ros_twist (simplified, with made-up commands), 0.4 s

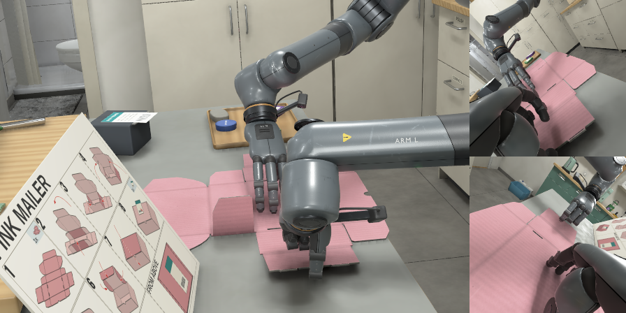R 483 -27 795, 2 5 -100, -1 100 5, 96, tips 16 -18 118, 29 106 123, 6 106 125, -18 107 121. L 456 239 796, 0 -19 -98, 1 98 -19, 23, tips 18 -20 107, 27 -75 109, 6 -44 75, -13 -40 66. Base. Camera 586 1177 1321, -2 -94 -35, -100 5 -7

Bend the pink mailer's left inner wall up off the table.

right_twist: {linear: {x: 0.000, y: 0.002, z: 0.000}, angular: {x: 0.00, y: 0.00, z: 0.00}}
right_gripper: {position: 0.096}
right_thumb: {thumb_x: 0.000, thumb_y: 0.000, thumb_z: 0.000}
right_index: {index_x: 0.000, index_y: 0.000, index_z: 0.000}
right_middle: {middle_x: 0.000, middle_y: 0.000, middle_z: 0.000}
right_ring: {ring_x: 0.000, ring_y: 0.000, ring_z: 0.000}
left_twist: {linear: {x: -0.002, y: -0.003, z: 0.016}, angular: {x: -0.04, y: 0.01, z: 0.02}}
left_gripper: {position: 0.009}
left_thumb: {thumb_x: 0.000, thumb_y: 0.000, thumb_z: 0.000}
left_index: {index_x: 0.000, index_y: 0.000, index_z: 0.000}
left_middle: {middle_x: 0.000, middle_y: 0.000, middle_z: 0.000}
left_ring: {ring_x: 0.000, ring_y: 0.000, ring_z: 0.000}
cmd_vel: {linear: {x: 0.000, y: 0.000}, angular: {z: 0.000}}
